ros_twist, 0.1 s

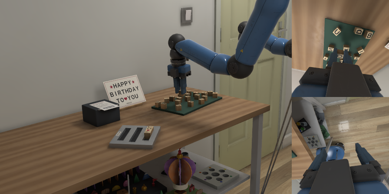R 549 -291 98, 0 0 -100, 0 -100 0, 94. L 543 216 86, 2 -10 -99, 99 14 0, 21. Base. Camera -536 1363 505, 73 -63 -27, -66 -75 -4

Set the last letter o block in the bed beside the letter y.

right_twist: {linear: {x: 0.000, y: 0.000, z: 0.000}, angular: {x: 0.00, y: 0.00, z: 0.00}}
right_gripper: {position: 0.094}
left_twist: {linear: {x: -0.106, y: 0.229, z: 0.003}, angular: {x: 0.07, y: -0.03, z: 0.32}}
left_gripper: {position: 0.000}
cmd_vel: {linear: {x: 0.000, y: 0.000}, angular: {z: 0.00}}
